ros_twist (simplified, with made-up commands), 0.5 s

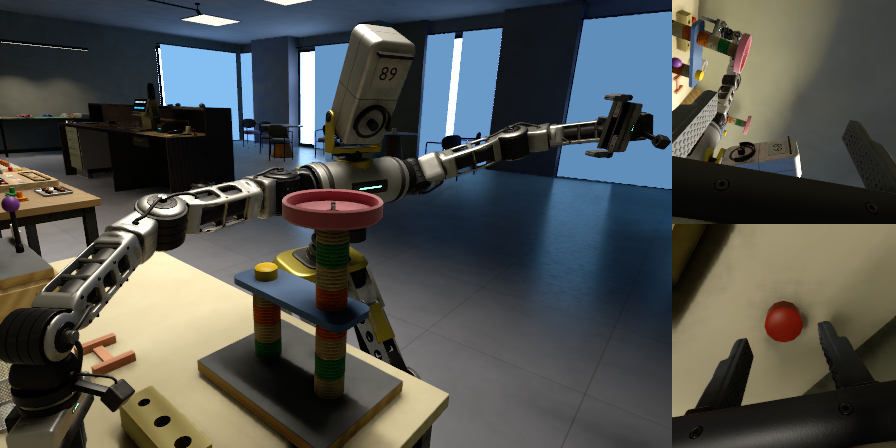R 339 -702 62, 0 0 -100, 90 -43 0, 58. L 480 343 499, -1 -100 2, 14 2 99, 110. Base. Camera 873 -683 533, -77 58 -28, 60 80 2

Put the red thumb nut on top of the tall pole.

right_twist: {linear: {x: 0.000, y: 0.002, z: -0.079}, angular: {x: 0.00, y: 0.00, z: 0.00}}
right_gripper: {position: 0.058}
left_twist: {linear: {x: 0.000, y: 0.000, z: 0.000}, angular: {x: 0.00, y: 0.00, z: 0.00}}
left_gripper: {position: 0.110}
cmd_vel: {linear: {x: 0.000, y: 0.000}, angular: {z: 0.000}}
